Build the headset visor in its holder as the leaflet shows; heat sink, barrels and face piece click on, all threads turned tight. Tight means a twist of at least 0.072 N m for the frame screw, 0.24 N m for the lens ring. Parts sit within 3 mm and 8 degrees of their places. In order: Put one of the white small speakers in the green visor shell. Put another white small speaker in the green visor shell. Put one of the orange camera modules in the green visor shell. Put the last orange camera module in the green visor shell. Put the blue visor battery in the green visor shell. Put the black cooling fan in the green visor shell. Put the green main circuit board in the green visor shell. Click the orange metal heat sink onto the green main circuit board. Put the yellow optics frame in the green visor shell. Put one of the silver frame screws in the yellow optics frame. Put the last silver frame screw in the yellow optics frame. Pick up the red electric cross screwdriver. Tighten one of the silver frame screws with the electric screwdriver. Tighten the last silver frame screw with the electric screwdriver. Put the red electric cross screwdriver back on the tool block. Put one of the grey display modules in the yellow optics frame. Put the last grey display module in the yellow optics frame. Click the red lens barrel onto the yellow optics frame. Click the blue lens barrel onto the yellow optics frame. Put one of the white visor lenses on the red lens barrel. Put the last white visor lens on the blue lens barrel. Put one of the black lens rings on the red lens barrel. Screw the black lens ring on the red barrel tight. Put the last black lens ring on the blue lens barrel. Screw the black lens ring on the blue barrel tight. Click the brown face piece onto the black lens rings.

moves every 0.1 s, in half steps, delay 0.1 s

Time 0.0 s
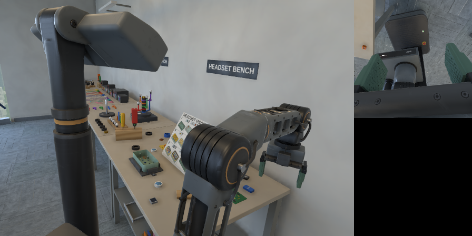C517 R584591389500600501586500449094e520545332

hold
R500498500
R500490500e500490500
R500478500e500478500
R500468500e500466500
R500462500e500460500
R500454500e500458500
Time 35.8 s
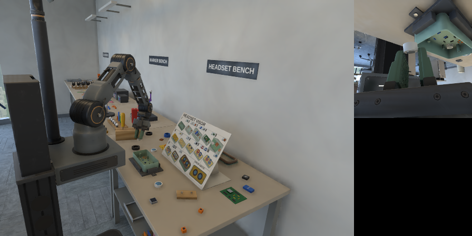C517 R449627538492588452600508499019e432512517

R523518412501424502500
R517540437500442500500
R510556464500466500500
R506560484500484500500
R503552496
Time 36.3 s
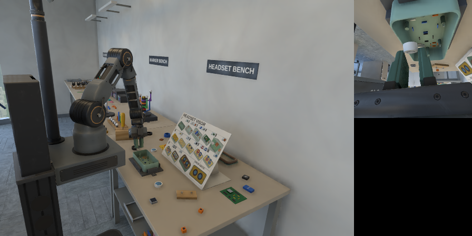C517 R453636521516588456586509550019e433513518

R500534500
R500514500
hold
hold
R502510499500498500500
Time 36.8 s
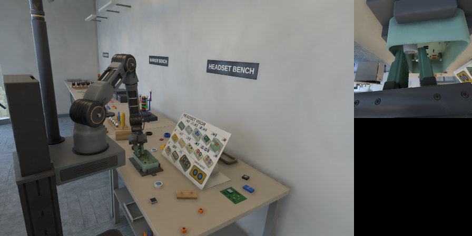C517 R453643520517588456586509551019e435517521

R502520499
R503522501
R500518500502500499500
R500514500
R500508500
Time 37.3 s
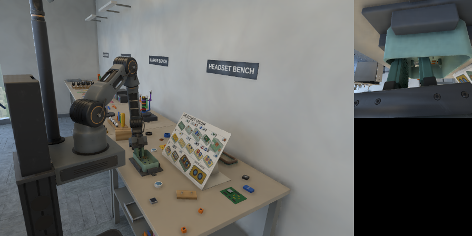C517 R454647520517588457585509552019e436521523

R503504501
hold
R502500499
hold
hold
R500500500500500500503
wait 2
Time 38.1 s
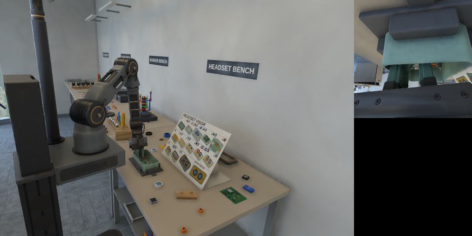C517 R454648520517589457585508552019e436521524

hold
hold
hold
R500474500
R502442499
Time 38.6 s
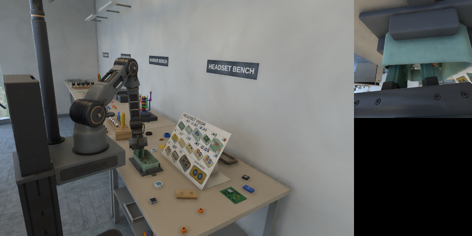C517 R454646520517589457585509552022e436519522

R502412495
R506400489497500499508
R530424460496500497500
R555458430496500497500
R571486411496500495500
